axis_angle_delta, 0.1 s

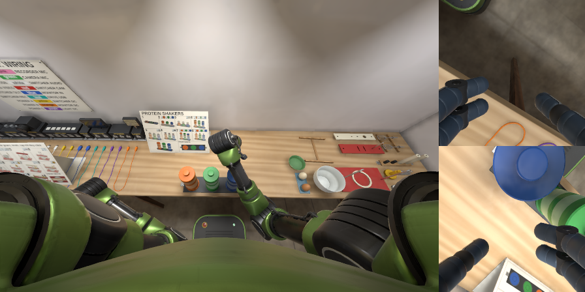R 422 -51 262, -1 3 -100, -72 69 2, 43, tips 0 -31 145, 12 29 146, -12 30 146. L 190 520 169, 0 0 -100, -48 88 0, 43, tips 0 31 145, 12 -30 147, -12 -30 146. Base. Camera 100 1 924, 50 0 -86, 0 -100 0

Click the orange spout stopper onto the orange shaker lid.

right position: -1.8 -7.5 -0.5; rotation: -0.10 -0.09 -0.99 10.6; gripper: 4.4; thumb: 0.0 0.1 -0.1; index: 0.0 0.1 0.0; middle: 0.0 0.1 0.0
left position: 0.0 0.0 0.0; rotation: 0.98 0.21 0.04 0.1; gripper: 4.3; thumb: 0.0 0.0 -0.1; index: 0.0 0.0 0.0; middle: 0.0 0.0 0.0
base: 0.0 0.0 0.0
